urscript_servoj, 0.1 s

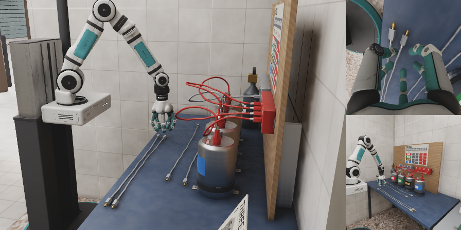R joints -22 23 124 -2 30 62, 465 163 73, 5 0 -100, 79 -61 4, 50, tips 0 -33 146, 31 -10 147, 19 26 147, -19 27 146, -31 -10 146. Torso joints 605. Base. Camera 868 -1380 635, -21 93 -29, 97 23 0
servoj([-0.3912, 0.3938, 2.1729, -0.0321, 0.5305, 1.0768])
rq_move(175)
set_thumb([0.000, -0.033, 0.146])
set_index([0.031, -0.010, 0.147])
set_middle([0.019, 0.026, 0.147])
set_ring([-0.019, 0.027, 0.146])
set_little([-0.031, -0.010, 0.146])
set_torso([0.605])
set_base([0.000, 0.000, 0.0000])

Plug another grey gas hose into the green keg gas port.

servoj([-0.4103, 0.4569, 2.1572, -0.0395, 0.4854, 1.1207])
set_middle([0.019, 0.027, 0.147])
set_ring([-0.020, 0.027, 0.146])
set_little([-0.031, -0.011, 0.146])
set_base([0.000, 0.000, 0.0002])
